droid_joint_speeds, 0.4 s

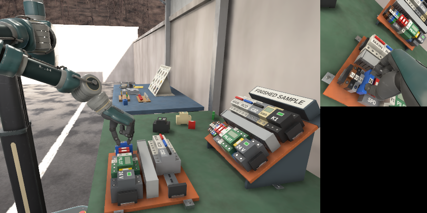R joints 90 112 -124 129 34 -36 53, 325 -404 89, 1 -1 -100, 99 -15 1, 10, tips 15 29 124, 15 62 125, 6 45 63, -10 43 56, -22 42 51. Torso joints 804. Base. Camera 209 -1037 390, 36 90 -27, 93 -37 0

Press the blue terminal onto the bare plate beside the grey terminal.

[-0.06, -0.18, -0.20, -0.12, -0.42, 0.11, 0.45, 1.00, 0.000, 0.000, 0.000, 0.000, 0.000, 0.000, 0.000, 0.000, 0.000, 0.000, 0.000, 0.000, 0.000, 0.000, 0.000, 0.001, 0.000, 0.000, 0.000]
